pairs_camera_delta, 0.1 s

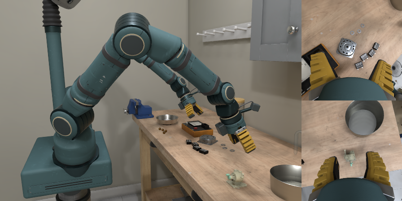R 309 146 861, 45 85 26, 19 19 -96, 61. L 245 80 1351, 48 85 -22, -52 8 -85, 87. Camera 473, -3 -98 -19

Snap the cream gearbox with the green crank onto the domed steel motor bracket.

R: position x=-5 y=+24 z=-2 rotation rx=+4.7 ry=-1.7 rz=+8.2 grip=-1 | L: position x=+21 y=+25 z=+0 rotation rx=+4.7 ry=+3.4 rz=+3.1 grip=+1
